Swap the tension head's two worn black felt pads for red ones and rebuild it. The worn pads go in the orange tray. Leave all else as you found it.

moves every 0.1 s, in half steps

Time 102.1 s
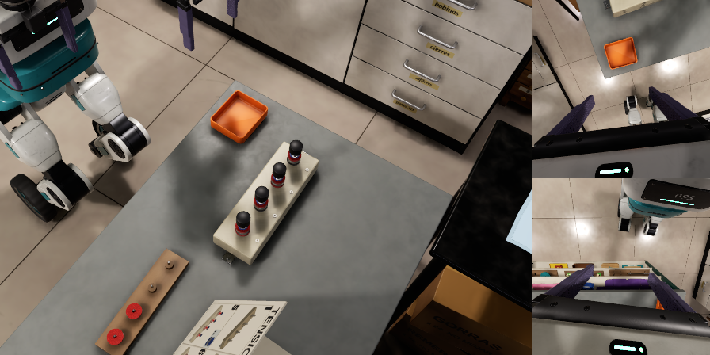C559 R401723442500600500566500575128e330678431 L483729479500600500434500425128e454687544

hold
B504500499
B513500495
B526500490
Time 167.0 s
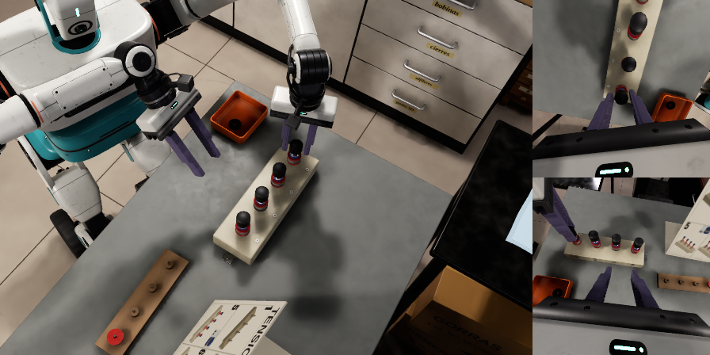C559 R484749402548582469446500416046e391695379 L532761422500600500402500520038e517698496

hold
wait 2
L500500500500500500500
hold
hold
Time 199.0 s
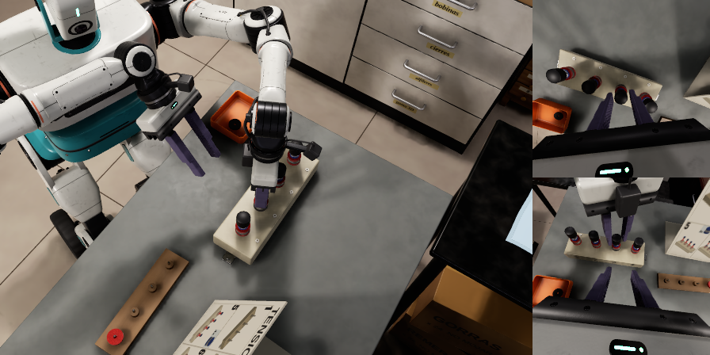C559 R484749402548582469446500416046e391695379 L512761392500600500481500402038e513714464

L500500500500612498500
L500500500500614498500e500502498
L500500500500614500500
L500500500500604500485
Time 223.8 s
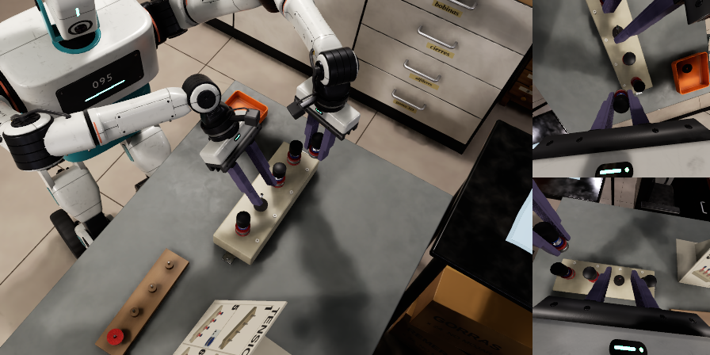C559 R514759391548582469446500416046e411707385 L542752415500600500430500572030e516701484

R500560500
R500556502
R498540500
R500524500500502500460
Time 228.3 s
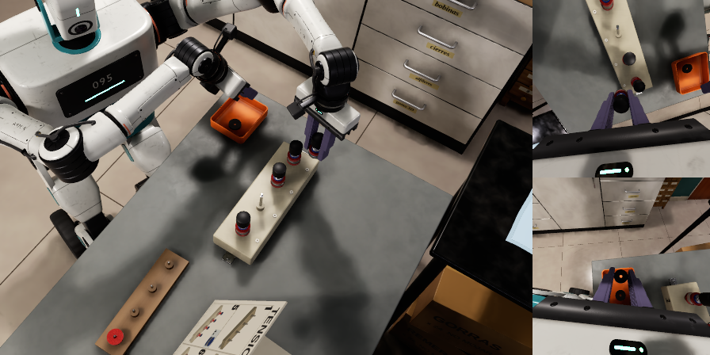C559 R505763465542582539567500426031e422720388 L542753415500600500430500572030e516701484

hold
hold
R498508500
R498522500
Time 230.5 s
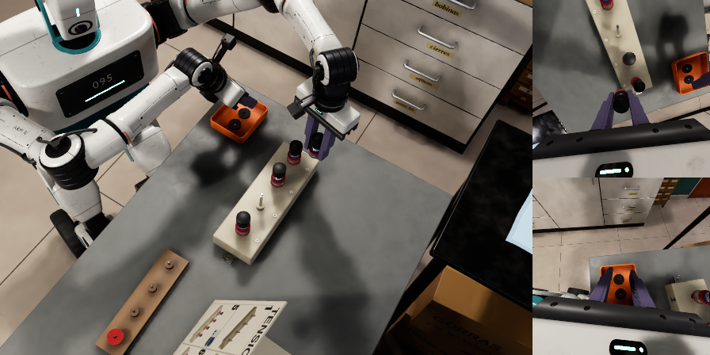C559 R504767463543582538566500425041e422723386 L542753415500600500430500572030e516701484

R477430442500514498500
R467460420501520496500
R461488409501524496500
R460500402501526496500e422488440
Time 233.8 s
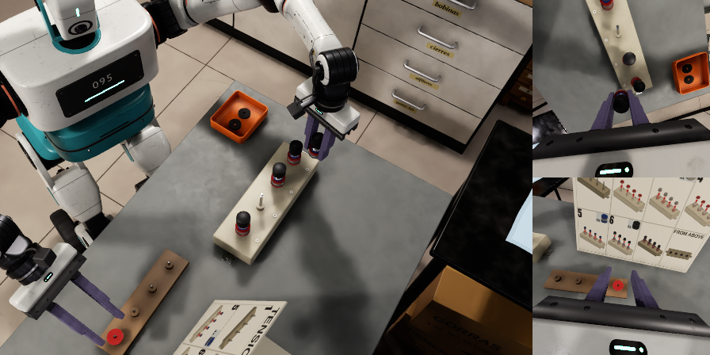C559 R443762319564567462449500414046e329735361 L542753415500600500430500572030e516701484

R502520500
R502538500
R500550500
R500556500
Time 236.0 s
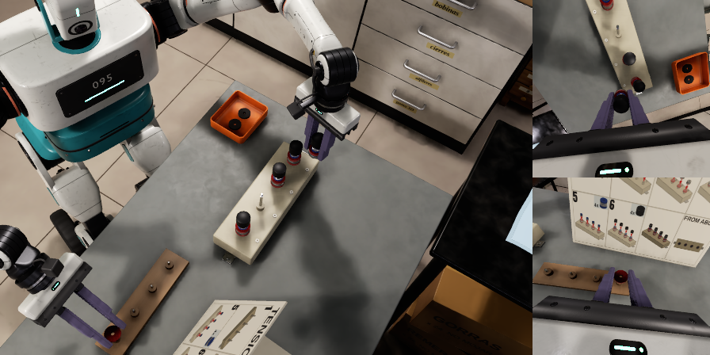C559 R443771319564567462449500414031e327739362 L542753415500600500430500572030e516701484

R513414515
R527412528
R548436546
R567464564500502500500
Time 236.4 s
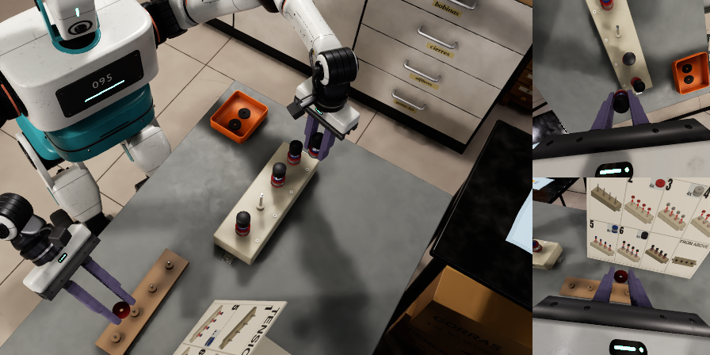C559 R451755328564567462449500414031e335731359 L542752415500600500430500572030e516701484

R575486574
R576496577e572470488
R577500575e577468493
R575500574500500500500
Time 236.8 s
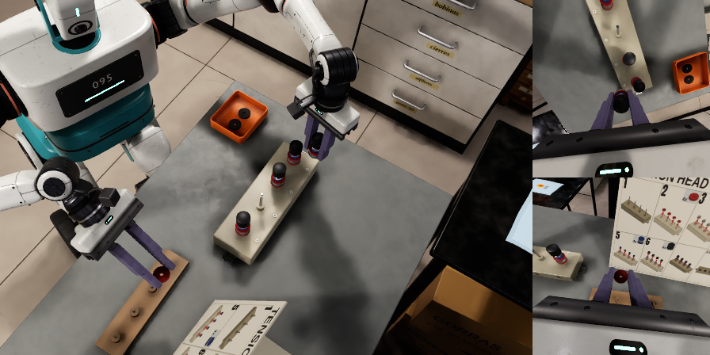C559 R468754345563567461448500415031e351725357 L542753415500600500430500572030e516701484

R574500576500502500500
R576500577
R576500577
R576500577e593474523
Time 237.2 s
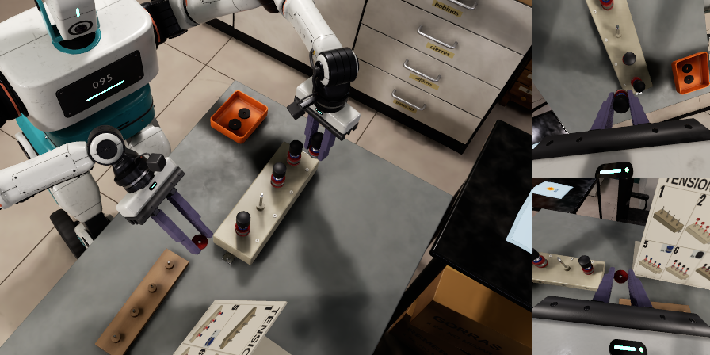C559 R485754362563567461447500415031e372719358 L542752415500600500430500572030e516701484

R577500575500500498500e592474531
R576500577
R574500576
R573498574
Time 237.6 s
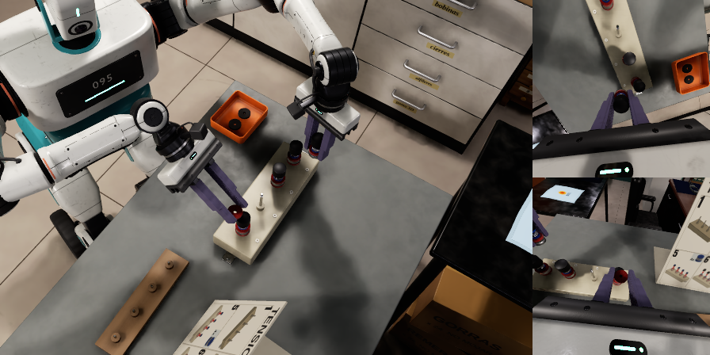C559 R502754379563567461447500415031e393715366 L542753415500600500430500572030e516701484

R568498567498502500500
R558500557
R539502540500500498500
R522500523
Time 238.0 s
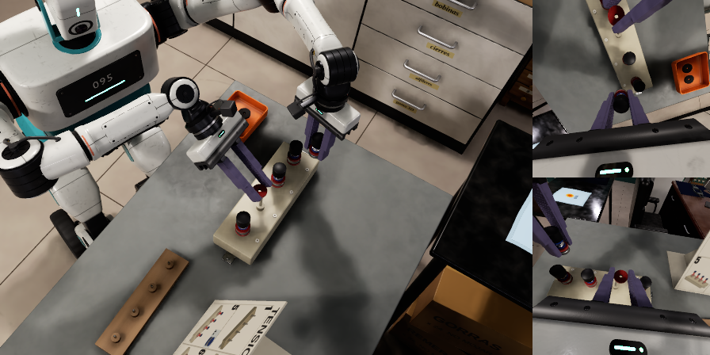C559 R513754390562567460446500416031e408714376 L542753415500600500430500572030e516701484

R510500510
hold
R500500500
hold
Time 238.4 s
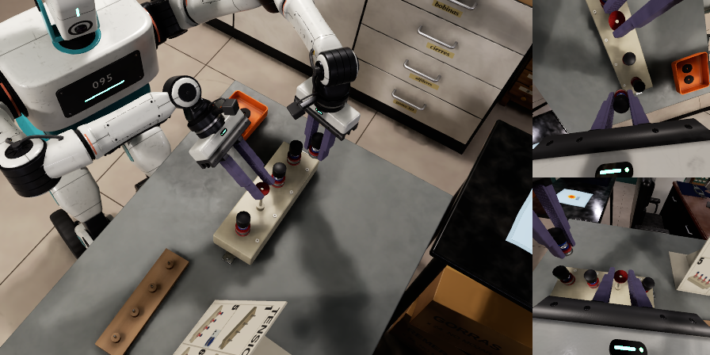C559 R514754390563567460446500416031e409714377 L542753415500600500430500572030e516701484

hold
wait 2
R500508500
R500516500
R500522500
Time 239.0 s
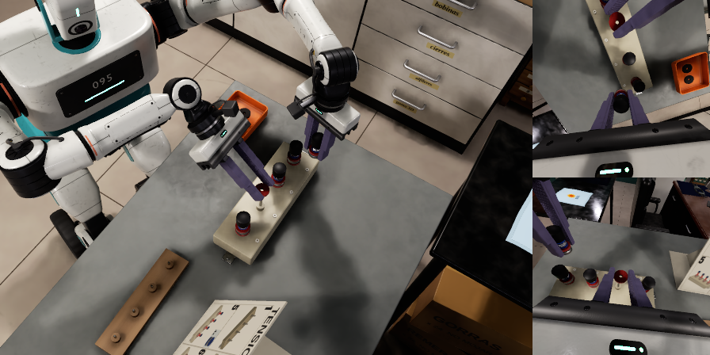C559 R514756390563567460446500416031e409715377 L542753415500600500430500572030e516701484

R500522500
R500520500
R500514500
R500508500
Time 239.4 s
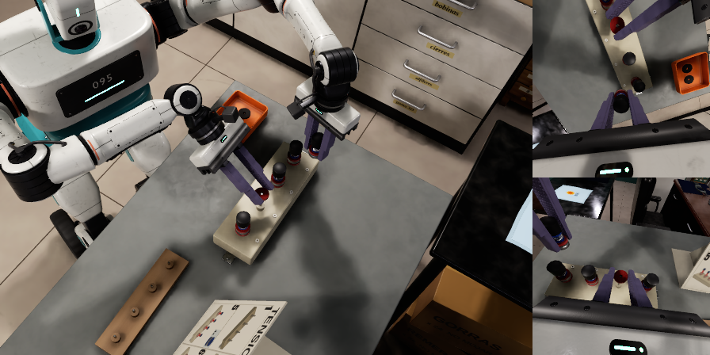C559 R514760390563567460446500416031e409717376 L542753415500600500430500572030e516701484

hold
hold
hold
R500510500
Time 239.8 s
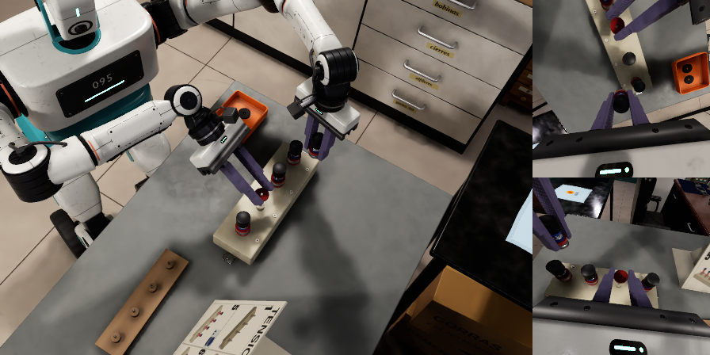C559 R514760390563567460446500416031e409717376 L542752415500600500430500572030e516701484

R500524500
R500538500
R500556500e505516497
R500568500
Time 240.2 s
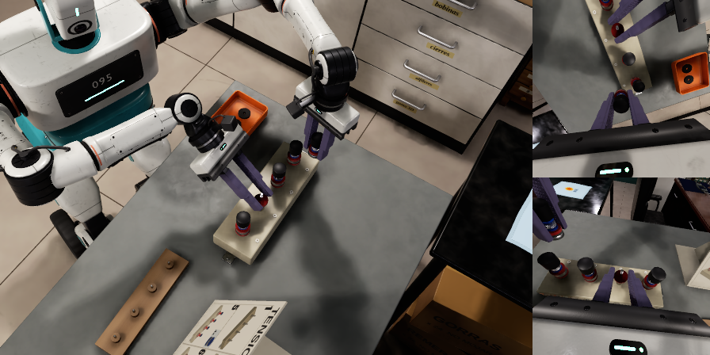C559 R515769391563567460446500416031e410719375 L542753415500600500430500572030e516701484

R500536500502500502515
R498510500
hold
hold
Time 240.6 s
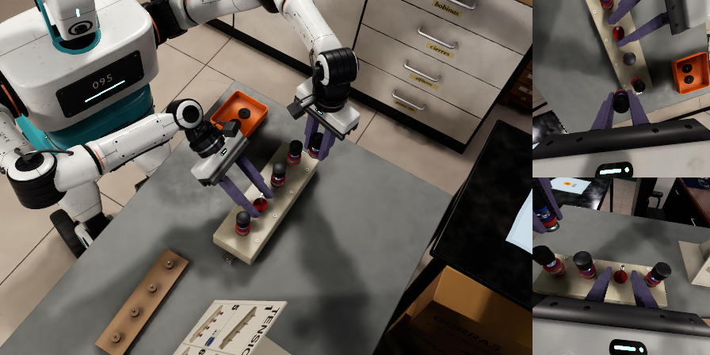C559 R514771390563567460446500416046e410721375 L542752415500600500430500572030e516701484

R500500500
hold
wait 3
R500484500 L493500495
R500462500 L484500487
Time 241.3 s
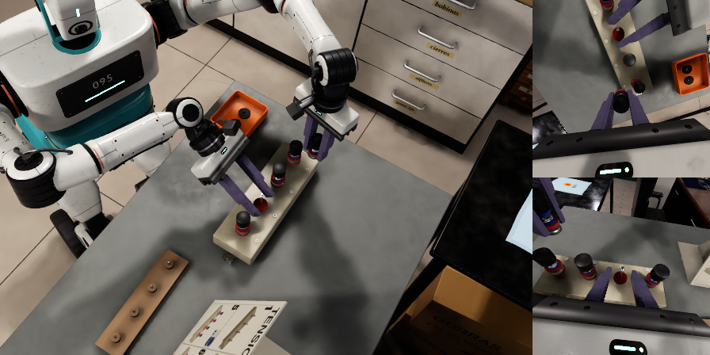C559 R514769390563567460446500416046e410721375 L541753414500600500430500572030e516701484

R500434500 L470500478
R496412501500500502500 L458500467
R476410509501500504500 L444500454
R453422519504500509500 L435502448
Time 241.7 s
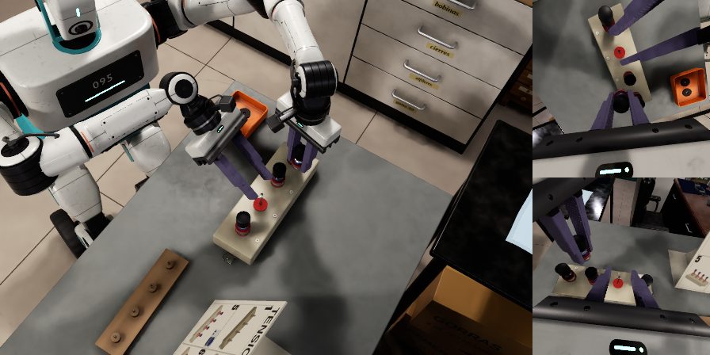C559 R511751392561569461446500416046e408713377 L530753406500600500430500572030e513700479

R430438525507500514500 L431502445e468490455
R414452532511500516500 L431500445
R409460535511500516500 L440500451
R414462534511502516500 L453502462
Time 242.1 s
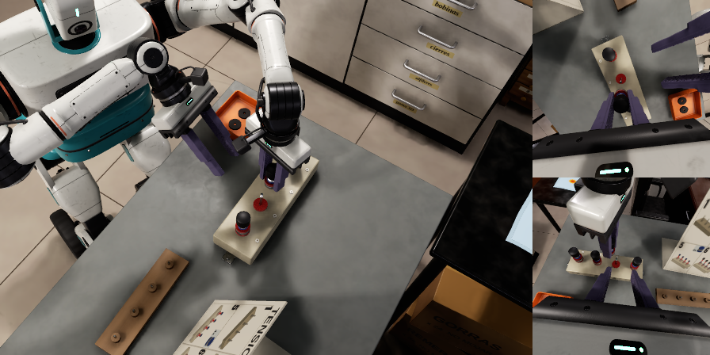C559 R492740399553578466446500416046e400705376 L516753395500600500430500572030e506699469

R434472525507502514500 L468500475
R458484516504500509500 L481500484
R480494506503500505500
L498500498
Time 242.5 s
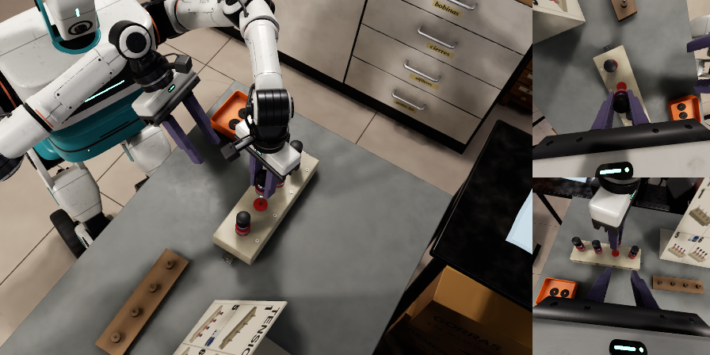C559 R484736402549582469446500416046e396702376 L513753392500600500430500572030e503699465

R500500500
hold
hold
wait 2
L500508502
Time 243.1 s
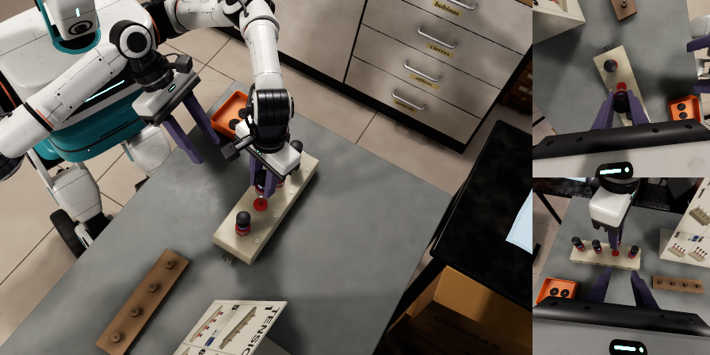C559 R484736402548582469446500416046e396702376 L513753392500600500430500572030e503699465

L500516502
L500522502
L500524500
L502520500
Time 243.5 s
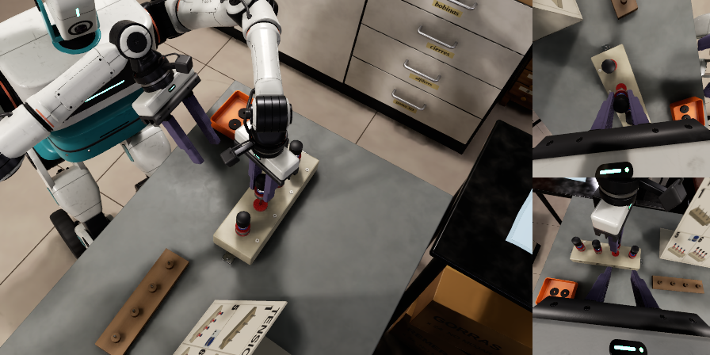C559 R484736402548582469446500416046e396702376 L512757392500600500431500572030e505700466

L500514500
L500506500
L500502500
hold
hold
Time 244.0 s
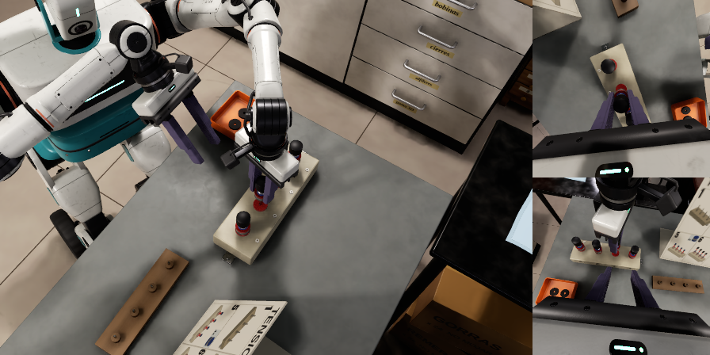C559 R484736402548582469446500416046e396702376 L512760392500600500430500572030e505700466

L500510500
L500522500
L500534500
L500546500
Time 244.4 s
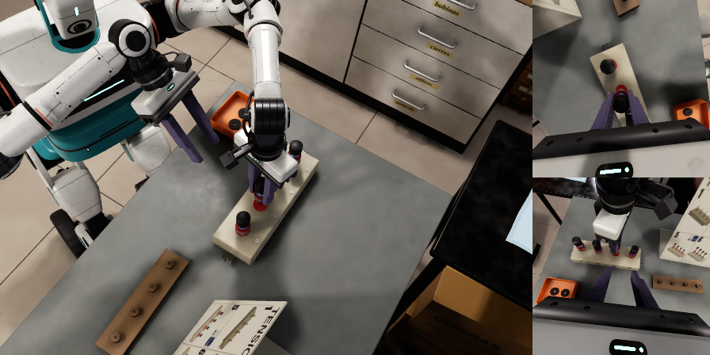C559 R484736402548582469446500416046e396702376 L512762392501600499430502572030e506701467

L502558500
L500534500502500500511
L498508502
L498502500
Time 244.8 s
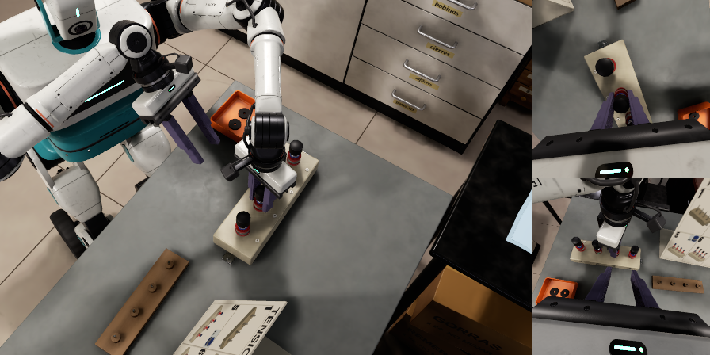C559 R484736402548582469446500416046e396702376 L513769392500600500430500572030e508703467

hold
hold
hold
L502498500
L502492500
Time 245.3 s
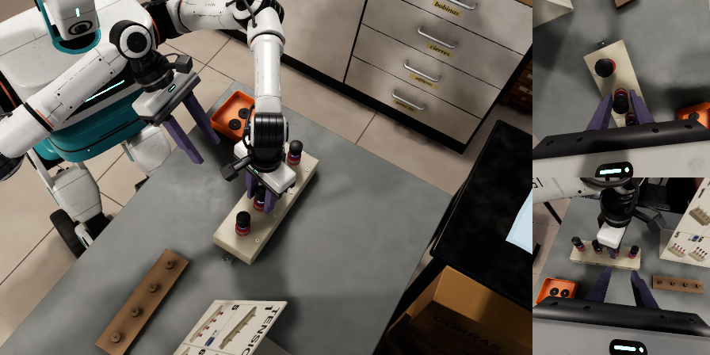C559 R484736402548582469446500416046e396702376 L512770392500600500430500572041e508703467

L500484500
L498470500
L500462500
L500468500
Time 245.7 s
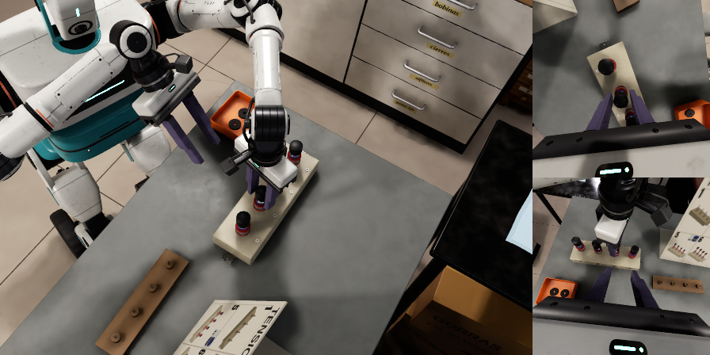C559 R484736402548582469446500416046e396702376 L512765392500600500431500572041e507702467

L500482500500500500482
L500492500
hold
hold
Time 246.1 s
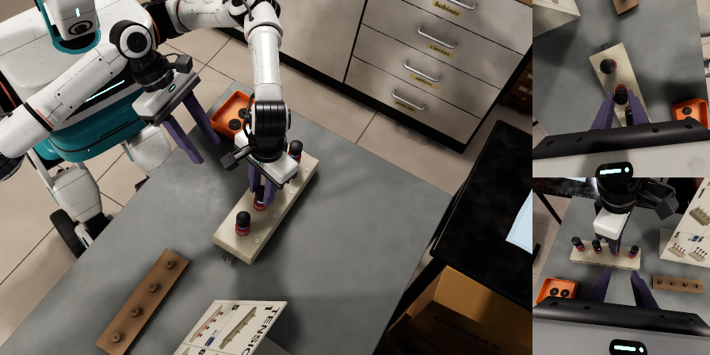C559 R484736402548582469446500416046e396702376 L513761392501600500431500572030e506701466

hold
hold
hold
L500500500500548502490
L500500500500596502500
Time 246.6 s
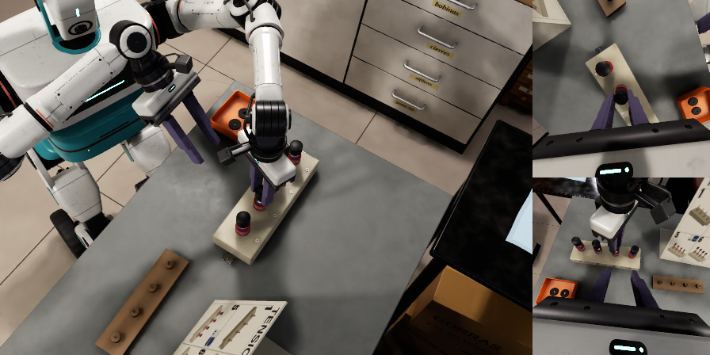C559 R484736402548582469446500416046e396702376 L513761392500600500451500587029e506702466

L500500502500610500500
L500500500500610500500e506508499
L500500500500610500500
L500500500500610500500
